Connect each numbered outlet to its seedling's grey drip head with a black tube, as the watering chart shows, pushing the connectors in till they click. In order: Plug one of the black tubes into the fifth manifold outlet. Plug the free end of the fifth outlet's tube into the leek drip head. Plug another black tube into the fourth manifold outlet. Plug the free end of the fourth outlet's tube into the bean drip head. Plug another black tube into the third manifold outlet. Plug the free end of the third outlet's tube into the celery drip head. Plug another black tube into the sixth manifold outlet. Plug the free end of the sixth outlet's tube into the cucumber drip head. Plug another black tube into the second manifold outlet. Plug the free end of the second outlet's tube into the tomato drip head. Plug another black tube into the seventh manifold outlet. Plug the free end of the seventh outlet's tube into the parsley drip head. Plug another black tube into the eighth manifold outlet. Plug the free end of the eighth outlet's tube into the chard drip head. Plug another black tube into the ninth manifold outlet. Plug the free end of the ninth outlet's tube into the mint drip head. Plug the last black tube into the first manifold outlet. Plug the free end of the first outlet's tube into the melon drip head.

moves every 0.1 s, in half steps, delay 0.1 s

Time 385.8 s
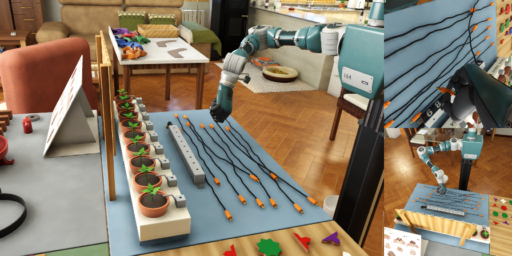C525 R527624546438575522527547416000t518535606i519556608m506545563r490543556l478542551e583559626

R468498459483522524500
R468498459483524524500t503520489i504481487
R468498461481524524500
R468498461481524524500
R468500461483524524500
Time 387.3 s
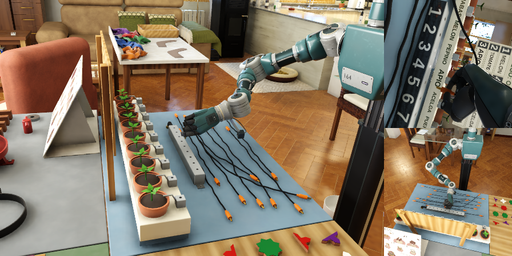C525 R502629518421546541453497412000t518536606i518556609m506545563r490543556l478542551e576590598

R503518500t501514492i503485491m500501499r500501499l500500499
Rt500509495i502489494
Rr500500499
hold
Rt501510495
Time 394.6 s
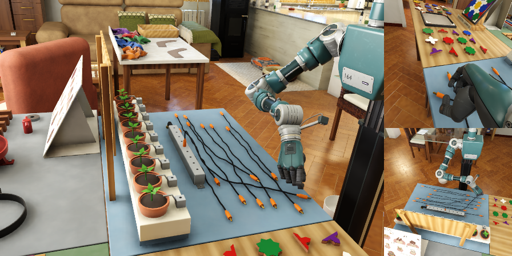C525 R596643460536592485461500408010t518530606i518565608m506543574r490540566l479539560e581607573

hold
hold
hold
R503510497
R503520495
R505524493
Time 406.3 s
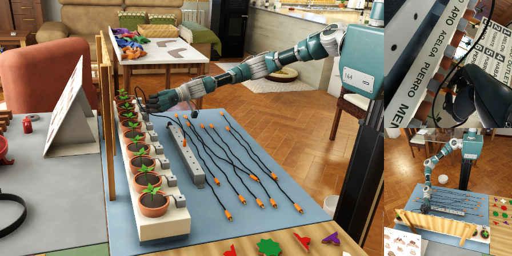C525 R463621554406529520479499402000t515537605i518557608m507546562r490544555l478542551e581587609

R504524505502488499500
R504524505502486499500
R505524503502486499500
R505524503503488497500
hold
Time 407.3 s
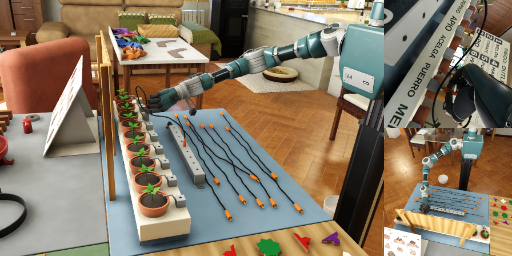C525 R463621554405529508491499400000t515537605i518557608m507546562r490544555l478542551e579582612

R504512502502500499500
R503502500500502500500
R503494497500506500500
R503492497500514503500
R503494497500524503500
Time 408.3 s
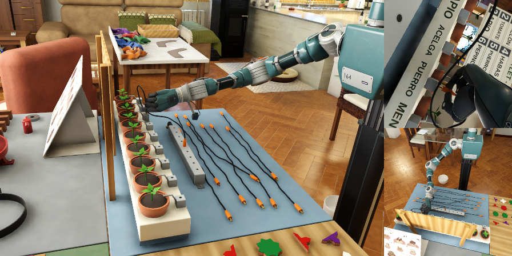C525 R462619555412527538459497409000t517536605i518557608m507546562r490544555l478542551e583596603

R502500499500528503500
R502496499500522503500t501507496i502491495
R503498497501516502500
hold
R502498499500504500500i501492495
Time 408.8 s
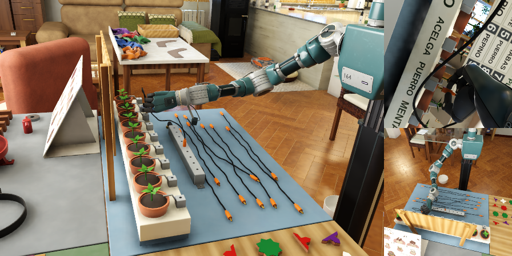C525 R463619555420527553444497417000t516536605i519556608m507546562r490544555l478542551e584602595

hold
hold
hold
hold
hold
R503496497503500503500
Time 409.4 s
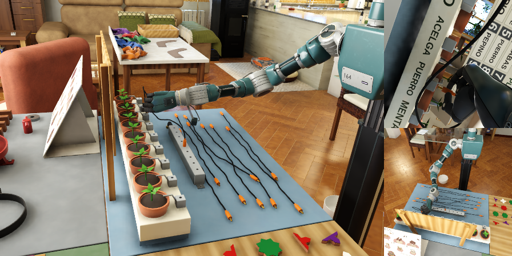C525 R462619555420527554443497418000t516536605i519556608m507546562r490544555l478542551e584602595

R502496496504498505500
R502500496505498506500
R502504496508500506500
R502508496
R503508497
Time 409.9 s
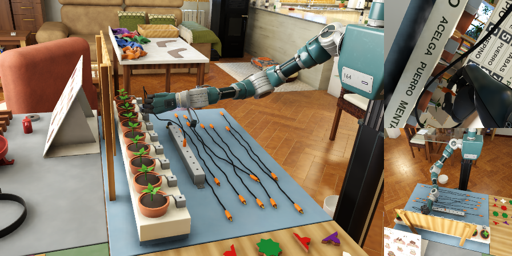C525 R462620555419521554444498417000t516536605i519556608m507546562r490544555l478542551e584604593

R503506500
R503504500
hold
Rt501509496i502491495
R503502497t501511494i502489493
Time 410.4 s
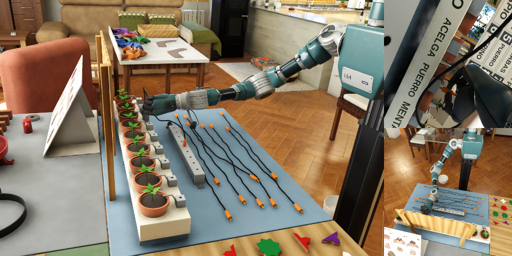C525 R462621555419521554444498417000t516536605i519556608m507546562r490544555l478542551e585604593

Rt502513493i503487492e497498503
R503502500t502515492i503486491
Rt503516491i504484489
Rt503518489i504482487
hold
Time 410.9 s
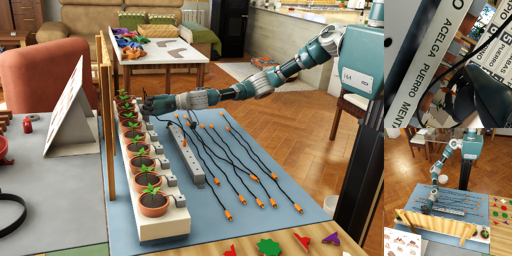C525 R462621555419521554444498417000t515536605i518556608m507546562r490544555l478542551e584604593

hold
R503504500i504482488
R504510499
R506514501500498500500
R506516501500496500500
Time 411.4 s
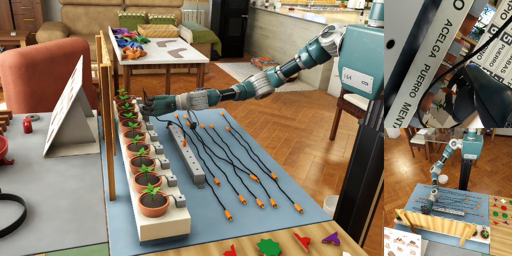C525 R462622555418521554445498417000t514537605i518557608m507546562r490544555l478542551e585604593

R506516501500490500500
R507518502502482499500
R505518503502478499500
R505520503502476499500
R505520503502478499500
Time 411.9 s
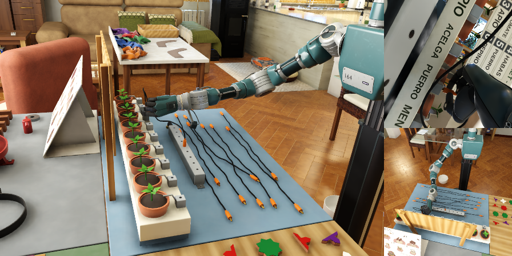C525 R462622554411520540458497409000t513537605i518557608m507546562r490544555l478542551e586602599

R505522503502482499500
hold
Rt507517490
hold
hold
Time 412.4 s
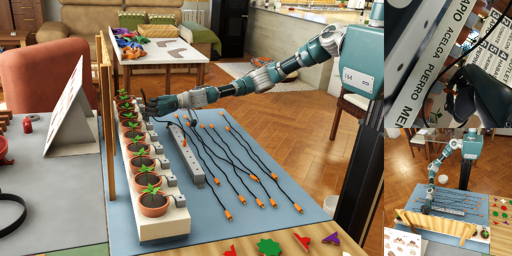C525 R462623554408520533466497406000t512537605i518557609m507546562r490544555l478542551e586601601

hold
R504518502502506499500
R504520502502512499500
R503520503502514499500
R503520503502514499500
R501520504503514497500
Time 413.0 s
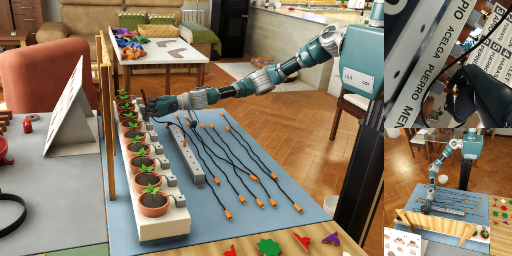C525 R462623554410520540459496409000t512537605i518557608m507546562r490544555l478542551e586603598

R501518504502512499500
R503512503502508499500
hold
hold
R503504500500500500500t505513493i503486491
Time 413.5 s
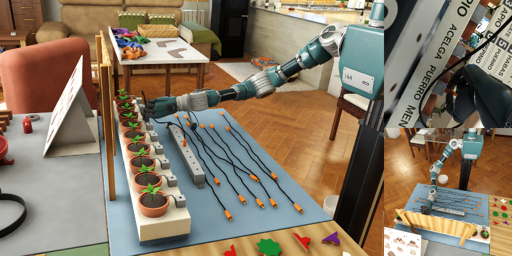C525 R462624555413520546453497412000t513537605i518557608m507546562r490544555l478542551e586604595

R503498497t502505498i501495497
R503496497t500499500i500501500
R506494498501500502500t499499500
R522484489t500498500i500502500
R539464478497502500500t500497500i500502500
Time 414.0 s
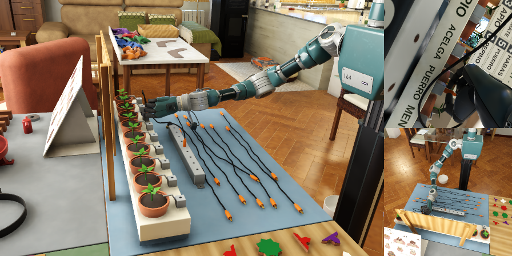C525 R464623554413520546453497412002t513535605i518558608m507546562r490544555l478542551e587604597

R545434476489504493500t500494501i499506500m500499502r500499502l500499501
R539412478480508485500t502496501i499506500m500499506r500499504l500498504
R536410478473510480500t503497501m500500507r500498504l501497504e476452528
R539418475471510477500t503499500m500500506r500498506l501499505e477460516
R551438471471510477500m500500505r500499504
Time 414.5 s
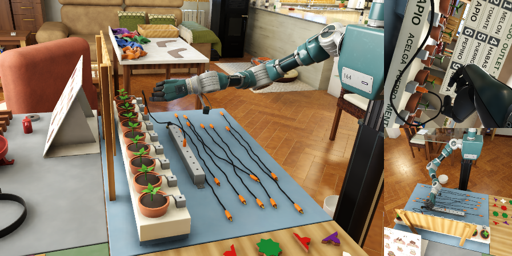C525 R475604548421540546446488417010t516529606i517565608m507545569r490541561l479539555e583595604

R565458462471510477500t501500500m500499504r500501503l500500503
R576478453471510477500m500499503r500500502
R583490450471512477500r500500502l500500502
R587500449471512477500t501500500m500500501
R590504446471512477500r500499501l501500501
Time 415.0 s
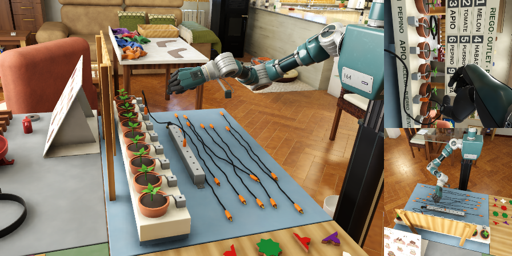C525 R495599536436567538435479427010t517529606i517565608m507543573r490541565l478539559e584599601

R590506446471512477500r500499501
R589506445471512477500
R589508445471510477500
R589510447471512477500
R587514449471512477500
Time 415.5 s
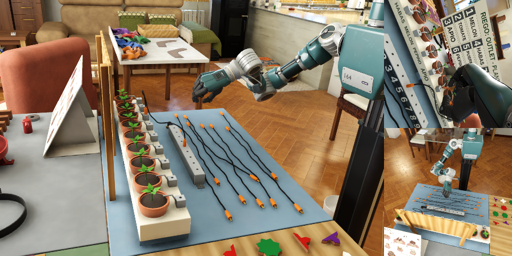C525 R520602522455587522424476440010t518529606i517565608m507544574r490540566l479539559e588608591

R586520447471512477500
R585528448471510477500
R583536453472510479500e543538470
R580544455472512479500
R578550454471510477500
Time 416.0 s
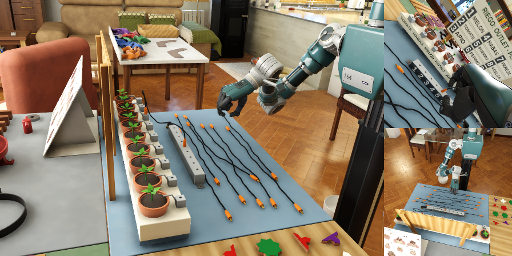C525 R543610509476597501414479454010t518529606i517565608m507544574r490540566l479539559e598619581

R578554454471510477500
R578554454471510477500
R578554454471510477500
R577556455472510479500
R577558455472510479500
